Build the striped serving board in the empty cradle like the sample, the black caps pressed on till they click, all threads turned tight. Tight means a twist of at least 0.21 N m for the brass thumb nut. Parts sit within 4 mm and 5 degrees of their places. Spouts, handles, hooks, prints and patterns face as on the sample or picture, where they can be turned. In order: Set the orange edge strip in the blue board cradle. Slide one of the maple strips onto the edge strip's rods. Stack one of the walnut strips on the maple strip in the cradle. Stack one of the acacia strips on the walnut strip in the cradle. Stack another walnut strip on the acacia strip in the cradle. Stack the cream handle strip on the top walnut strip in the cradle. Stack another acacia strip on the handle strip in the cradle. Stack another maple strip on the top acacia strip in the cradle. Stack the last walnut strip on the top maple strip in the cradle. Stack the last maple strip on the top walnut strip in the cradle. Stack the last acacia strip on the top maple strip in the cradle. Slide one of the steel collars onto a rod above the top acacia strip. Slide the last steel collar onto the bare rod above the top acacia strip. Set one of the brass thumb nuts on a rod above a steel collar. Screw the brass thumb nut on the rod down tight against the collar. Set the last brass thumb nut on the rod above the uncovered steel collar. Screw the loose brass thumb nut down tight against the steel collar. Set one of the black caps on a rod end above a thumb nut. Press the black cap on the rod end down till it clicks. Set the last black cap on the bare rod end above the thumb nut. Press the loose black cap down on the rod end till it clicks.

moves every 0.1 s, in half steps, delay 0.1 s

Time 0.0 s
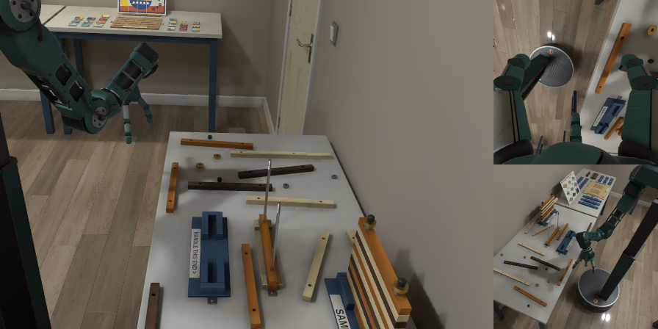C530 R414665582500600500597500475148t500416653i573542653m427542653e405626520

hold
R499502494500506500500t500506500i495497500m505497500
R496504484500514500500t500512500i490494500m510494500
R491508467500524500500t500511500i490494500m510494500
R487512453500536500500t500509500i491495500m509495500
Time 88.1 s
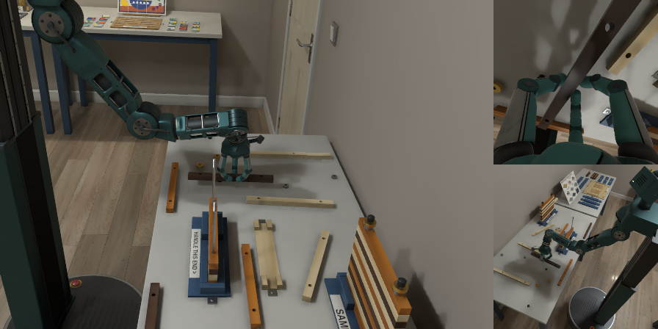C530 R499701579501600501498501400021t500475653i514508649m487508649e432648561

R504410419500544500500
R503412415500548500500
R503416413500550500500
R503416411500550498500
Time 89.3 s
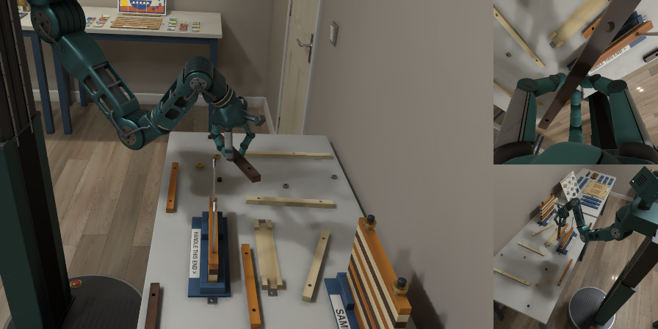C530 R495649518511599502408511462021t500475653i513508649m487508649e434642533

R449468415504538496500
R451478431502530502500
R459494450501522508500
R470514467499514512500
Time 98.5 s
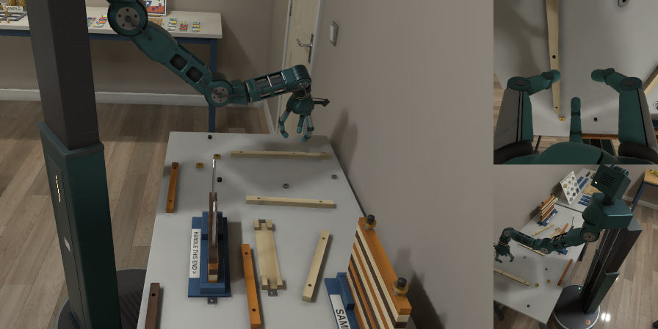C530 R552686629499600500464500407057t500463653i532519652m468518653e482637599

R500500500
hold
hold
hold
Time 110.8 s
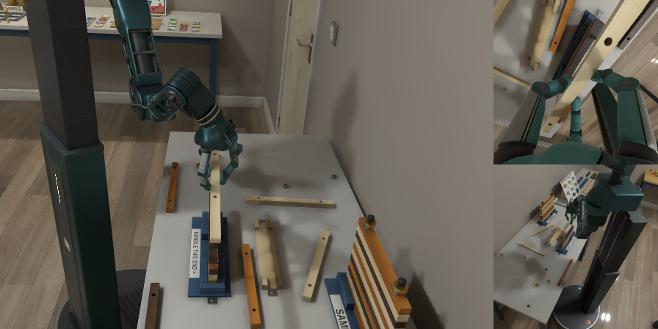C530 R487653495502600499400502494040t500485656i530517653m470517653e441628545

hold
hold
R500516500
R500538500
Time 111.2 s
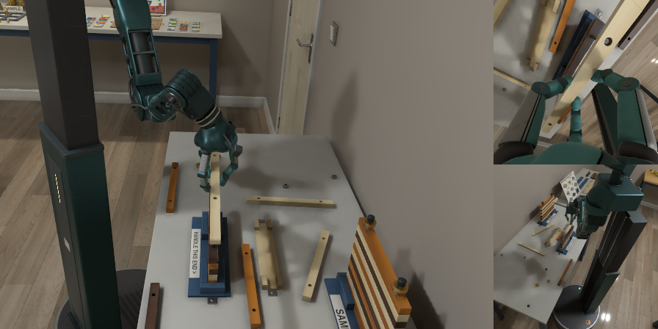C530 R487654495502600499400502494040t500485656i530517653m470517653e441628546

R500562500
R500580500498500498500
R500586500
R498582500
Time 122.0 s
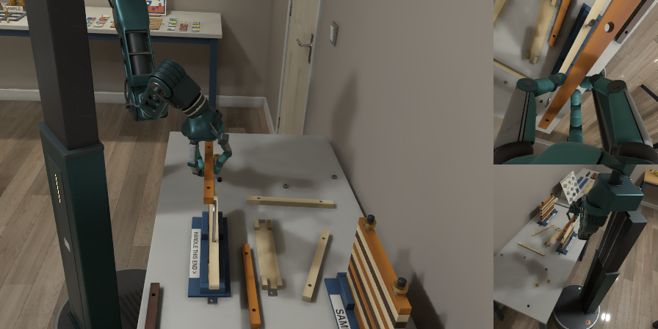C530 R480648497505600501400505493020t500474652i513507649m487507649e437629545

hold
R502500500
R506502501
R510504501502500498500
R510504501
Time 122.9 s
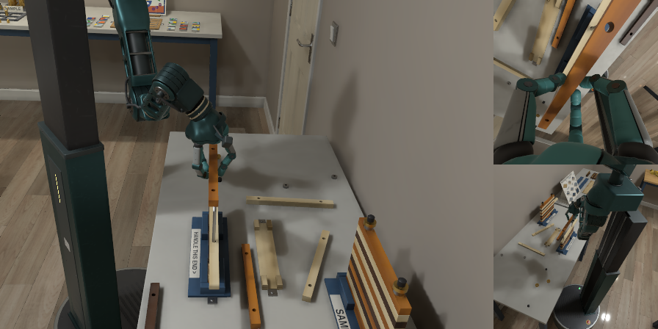C530 R483650497507600502400507493020t500474652i513507649m487507649e438629546

R502510502
R500510502
R500510500
R500510500
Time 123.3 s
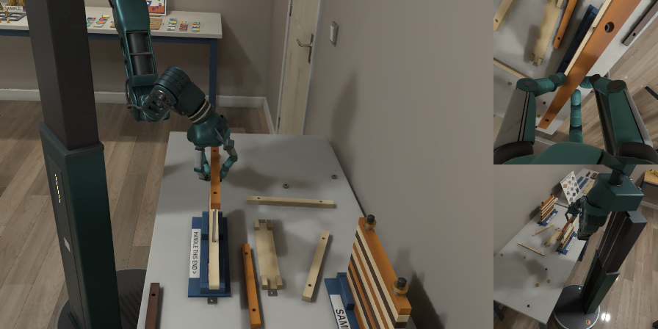C530 R484652498508600502401508493020t500474652i513507649m487507649e438629547

R500510500
R500510500
R500510500
hold
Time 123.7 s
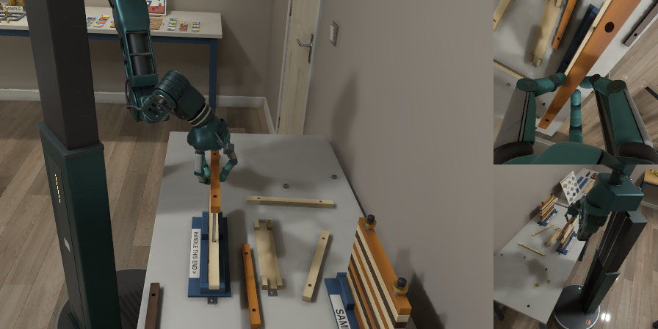C530 R484654498508600502401508493020t500474652i513507649m487507649e437630547

R498502500
hold
R500500500
hold
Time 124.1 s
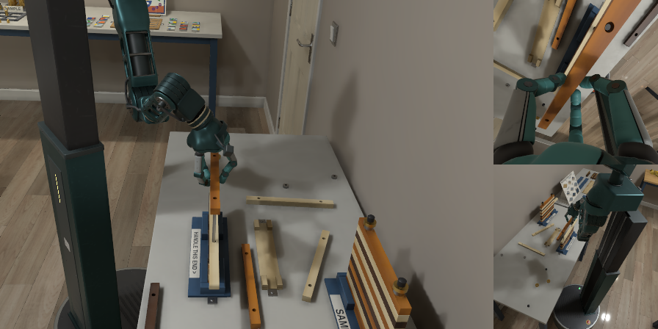C530 R484655498508600502401508493020t500474652i513507649m487507649e437630548

R500508500
R500524500
R500544502
R500564502
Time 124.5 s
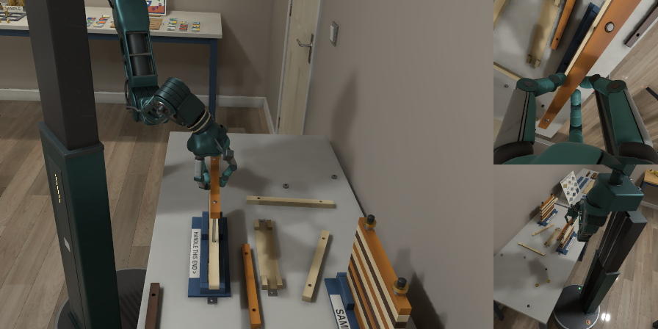C530 R484660498508600503401508493020t500474652i513507649m487507649e436631549

R500574500
R500572500
R500560500
R500548500
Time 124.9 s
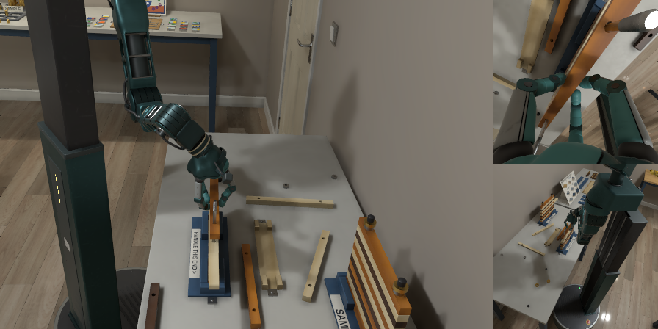C530 R484674498507600503401508493020t500474652i513507649m487507649e435633553

R500534500
R500524500
R500514500
hold
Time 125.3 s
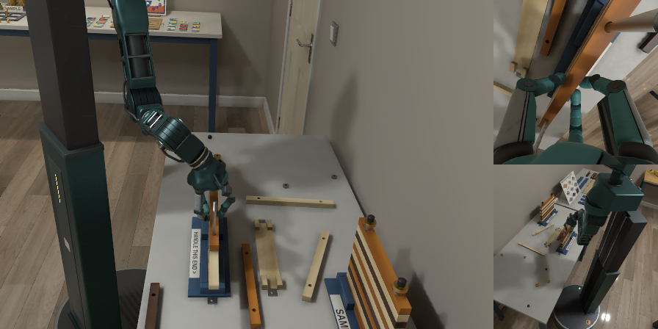C530 R484682497508600503401508493020t500474653i513507649m487507649e434633554

hold
Rt500512495i493496496m507496496
Rt500504499i498499499m502499499
Rt500499500i501500500m499500500
Rt500499500i501501500m499501500
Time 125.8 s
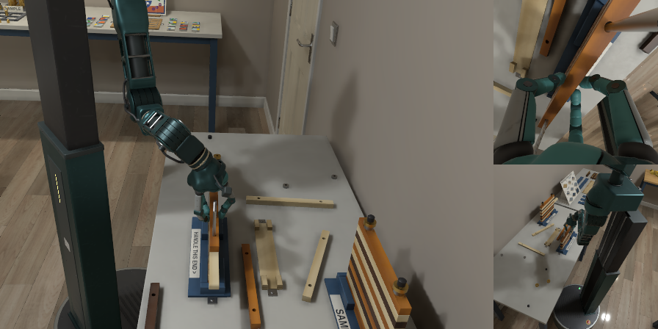C530 R484682497508600502401508493021t500473653i513507649m487507649e434633554

Rt500499499i502501500m498501500
Rt500498499i503501500m497501500
Rt500495499i509505501m491505501
Rt500493500i513508502m486508502
Rt500496501i511507503m489507503
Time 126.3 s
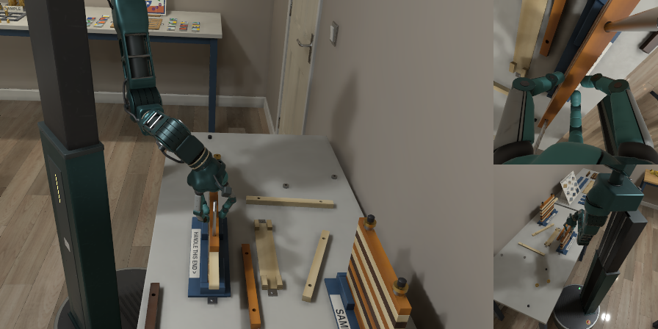C530 R484682497508600502401508493029t500469652i517510649m483510649e434633554

Rt500500501i507504502m493504502
R500496500t500502500
R500482500
R502466502500496500500m499501501
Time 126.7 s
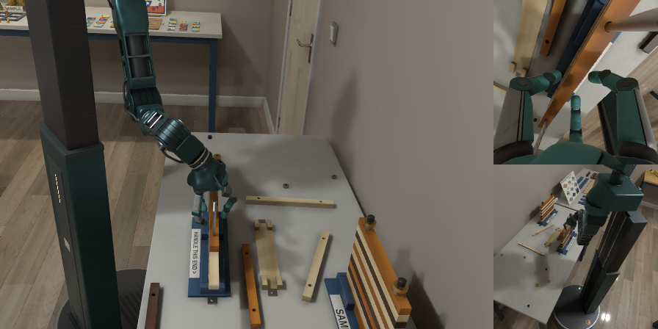C530 R484681498508600503401508493048t500467653i528516652m472516652e434633554

R513456509500484500500i501501501
R527458513498470500500
R538474520496456502500
R545492524496448502500
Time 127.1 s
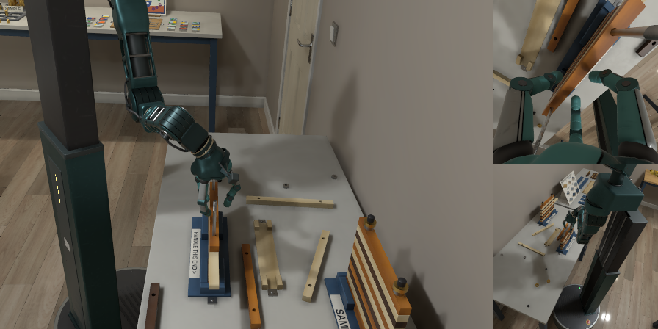C530 R487673499507600502402508481050t500467652i529517653m471517653e436632552

R547502525498444500500
R547508525498442498500
R545514524496442498500
R543520524494444499500
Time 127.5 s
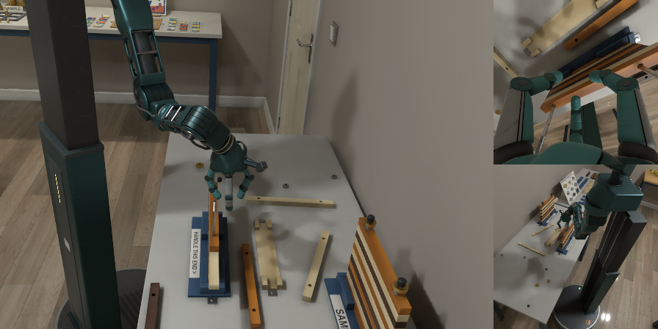C530 R497673504506600502418506443050t500467652i529517653m471517653e444628547

R541522524494444499500
R539524524494444497500
R537526524494444497500
R535526525492444497500
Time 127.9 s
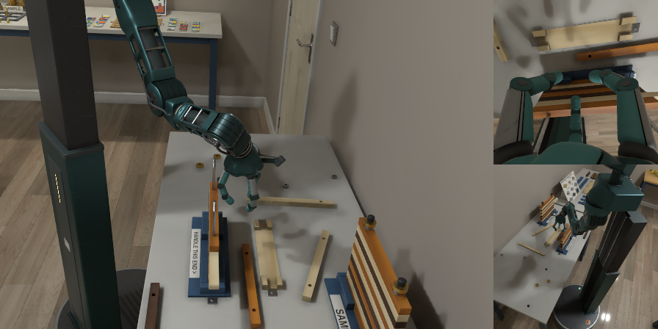C530 R507678510506600500450503413050t500467652i529517653m471517653e452623545

R531526525492442497500
R529524523492444497500
R529522523492444497500
R527520523492444499500
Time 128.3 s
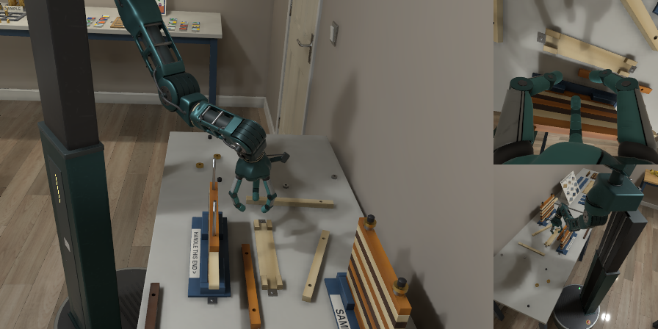C530 R514684515509600497491498400050t500467652i529517653m471517653e460618545

R525518526492444499500
R525514526490444497500
R523512526490442499500
R519508526490444499500
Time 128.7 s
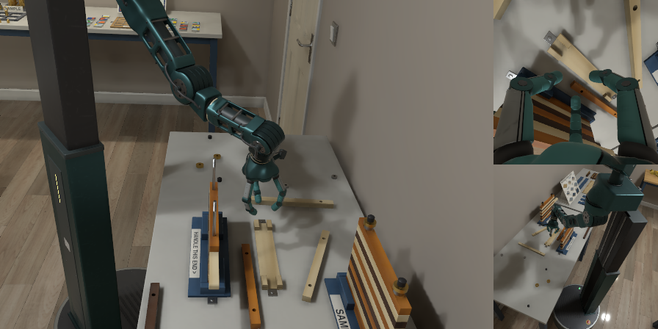C530 R520688520512599495534491406050t500467652i529517653m471517653e468613547

R519504526490444499500
R517504526490444501500
R519500526490444503500
R519496526490444503500
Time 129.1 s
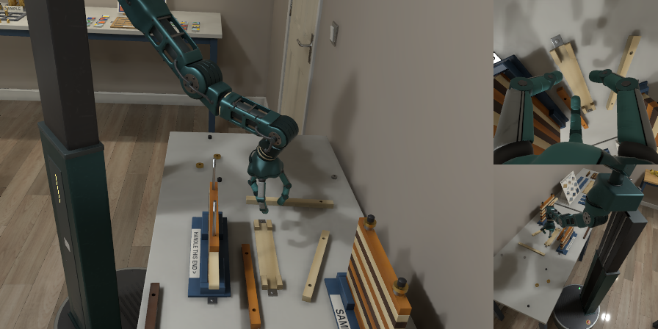C530 R524689526515599493570485431050t500467652i529517653m471517653e474611551

R521492526492444503500
R521490528492444503500
R521488528492444505500
R519486528493444507500
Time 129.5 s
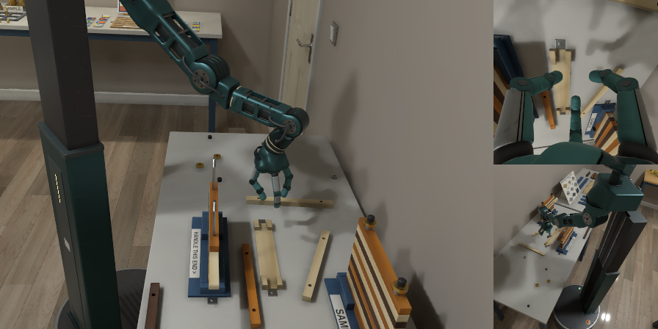C530 R528688531516599493593483468050t500467652i529517653m471517653e479610557

R521482526493444507500
R523480528495444507500
R523476528495444507500
R521474528495444507500
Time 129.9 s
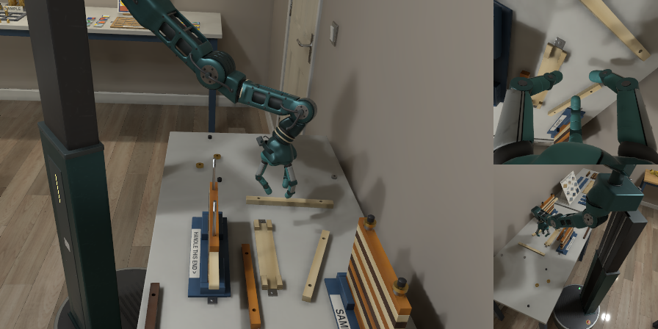C530 R533684538513599495599488511050t500467652i529517653m471517653e483608564

R519472530497444508500
R520468534499444508500
R518464534499444508500
R516462537499444506500
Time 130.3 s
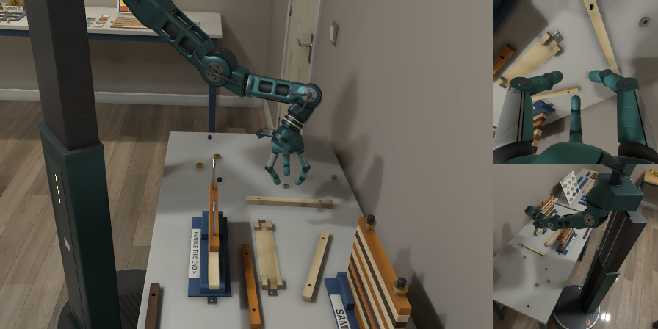C530 R538677545508600498582494556050t500467652i529517653m471517653e484609572

R512458539499444506500
R508456541499444506500
R506452544499442506500
R504448544499444506500
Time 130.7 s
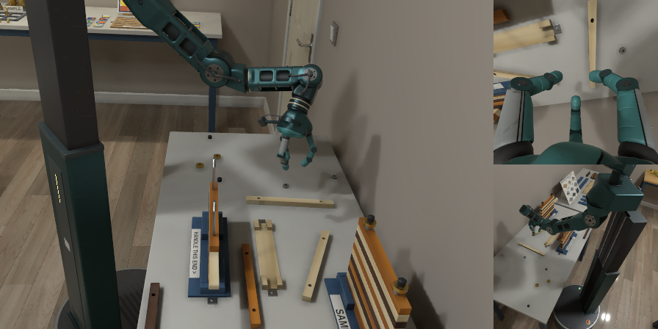C530 R541668553505600499556498583050t500467652i529517653m471517653e482612577

R502448544500448504500
R500452542500452504500
R499456534500460504500
R499466526500470502500
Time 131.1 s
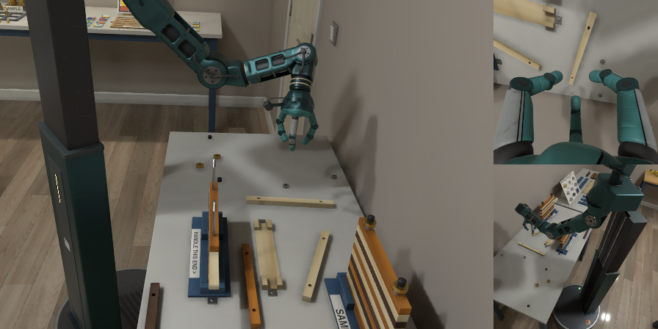C530 R541656563501600500515500599050t500467652i529517653m471517653e480616584

R500482516500484502500
hold
hold
hold
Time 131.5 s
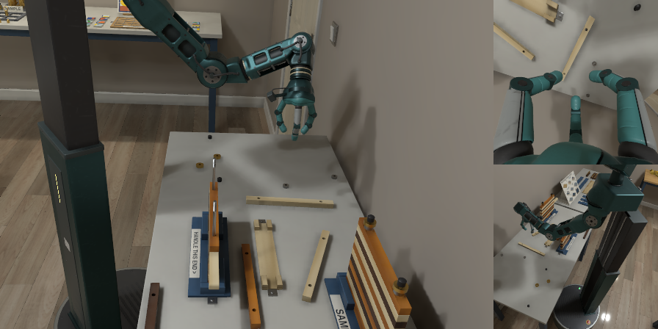C530 R541652566500600500504500600050t500467652i529517653m471517653e479616585

R500494504500496500500
R499488508500490500500
R499492508
R500498504
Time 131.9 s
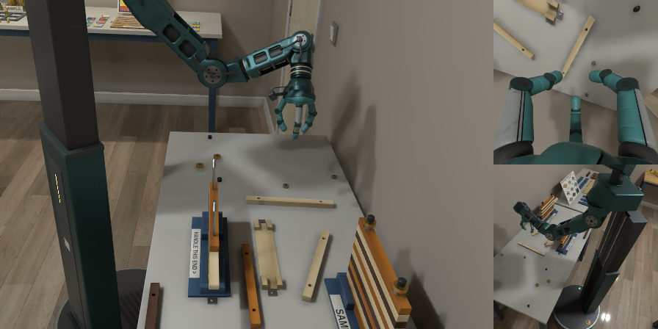C530 R541651567500600500500500600050t500467652i529517653m471517653e479616585

hold
hold
hold
R500506500e500506500
R498516500e500518500
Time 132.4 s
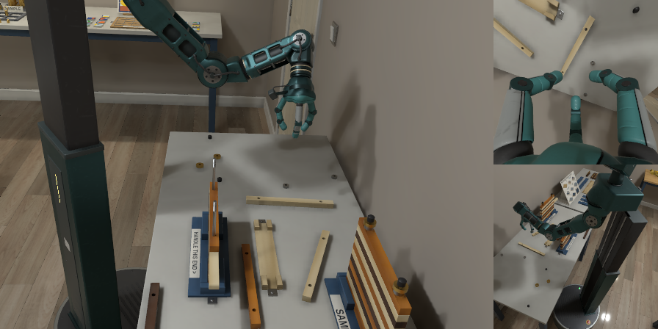C530 R541651567500600500500500600050t500467652i529517653m471517653e479616585

R498526500e500528500
R500534500e500536500
R502544500e500542500
R500554500e498546500
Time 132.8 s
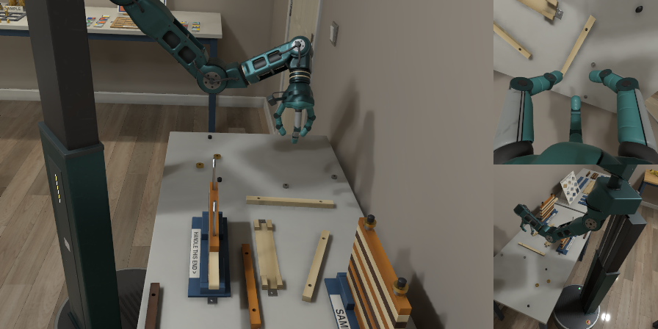C530 R541657567500600500500500600050t500467652i529517653m471517653e479622585

R500550500e496544500
R500544500e498542500
R500540500e500540500
R500536500e500540500
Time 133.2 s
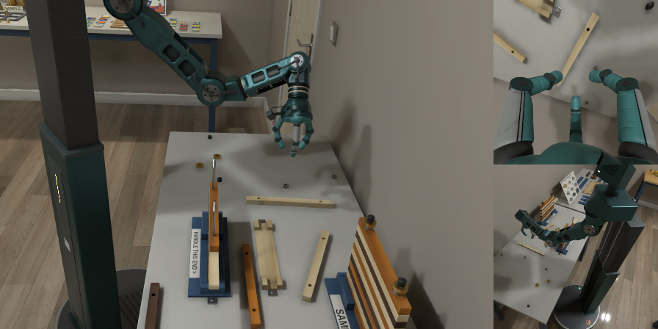C530 R541668567500600500500500600050t500467652i529517653m471517653e479631585

R500538500e500540500
R500540500e500540500
R500540500e500540500
R500540500e500540500
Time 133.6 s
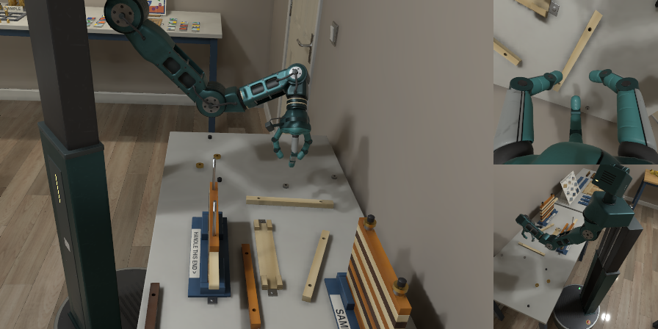C530 R541678567500600500500500600050t500467652i529517653m471517653e479642585

R500540500e500540500
R500540500e500540500
R500538500e500540500
R500540500e500540500
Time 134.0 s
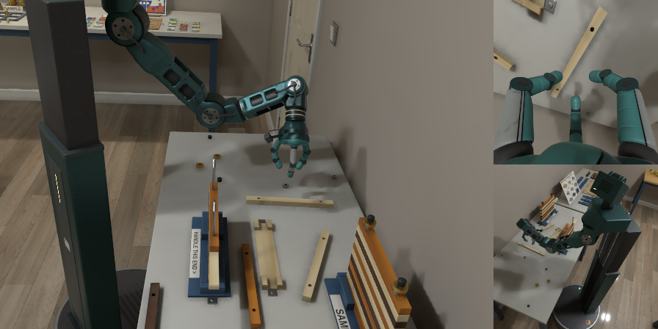C530 R541685567500600500500500600050t500467652i529517653m471517653e479649585

R500540500e500540500
R500538502e500540500
R500538502e500540500
R500536500e500540500
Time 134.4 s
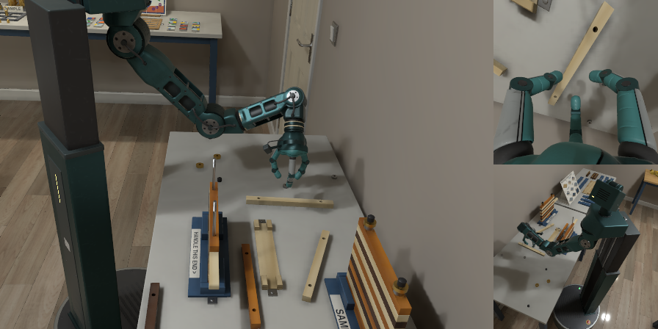C530 R541694567500600500500500600050t500467652i529517653m471517653e479658585

R500528500e502538500
R500518500e502528500
hold
hold
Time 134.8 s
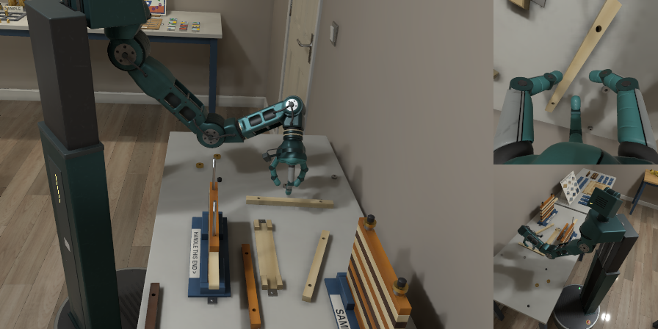C530 R541701567500600500500500600050t500467652i529517653m471517653e479666585

hold
hold
hold
R500514500
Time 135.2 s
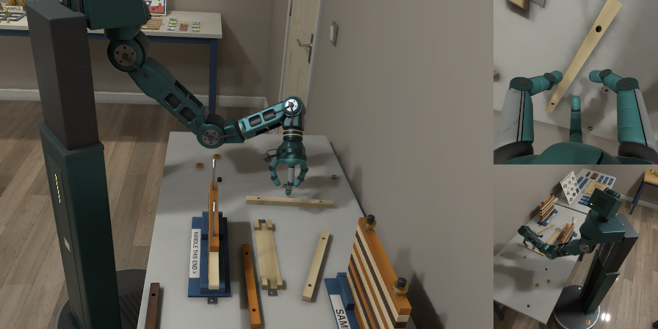C530 R541701567500600500500500600050t500467652i529517653m471517653e479666585

R498528500
R498538500
R500542500
R500538498
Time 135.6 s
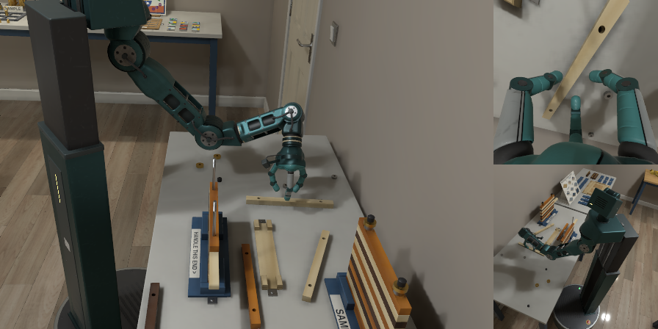C530 R541707567500600500500500600050t500467652i529517653m471517653e478667585

R500528498
R500520500
R500516502
R500510502
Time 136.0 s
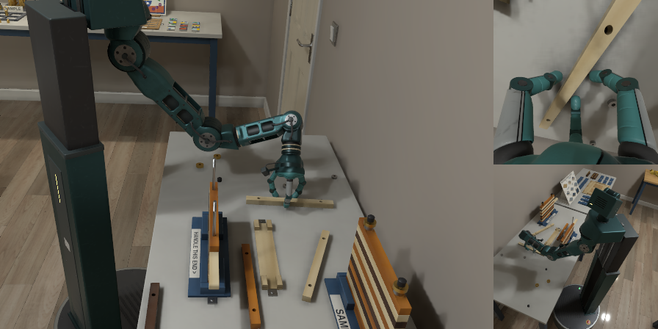C530 R541713567500600500500500600050t500467652i529517653m471517653e477669585

hold
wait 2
Rt500506500i494497500m506497500
Rt500511500i489494500m510494500
Rt500512500i488493500m511493500
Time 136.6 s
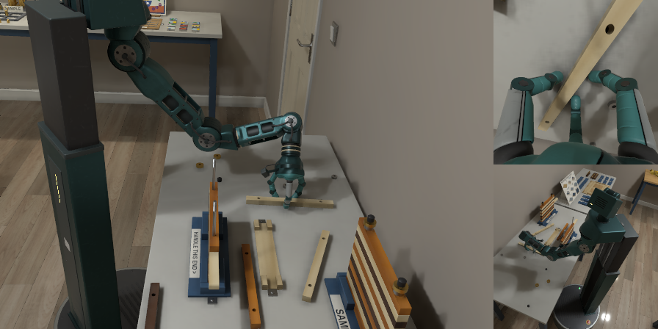C530 R541714567500600500500500600039t500473653i524514653m476514653e476669585

Rt500509500i492495499
Rt500502498i495497497m504498497
Rt500508495i489494493m510494493
Rt500514492i483490489m516491489
